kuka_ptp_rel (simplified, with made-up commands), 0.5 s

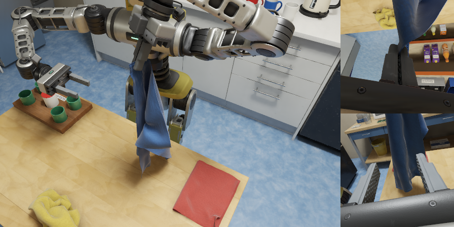R joints 80 75 -90 121 -9 44 -93, 350 -103 1124, -2 99 -11, 100 2 0, 55. L joints 136 46 -85 102 -62 95 32, 384 145 1316, 36 -24 -90, 54 84 -1, 2. Torso joints 447. Base. Camera 832 422 1691, -64 -27 -72, -40 92 1

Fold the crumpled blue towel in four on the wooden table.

R: PTP_REL {A1 0.17, A2 -0.08, A3 0.02, A4 0.87, A5 0.62, A6 -1.35, A7 -0.02}
L: PTP_REL {A1 4.05, A2 -5.22, A3 -4.63, A4 -5.51, A5 0.69, A6 5.93, A7 18.21}
L: GRIP(0.0)
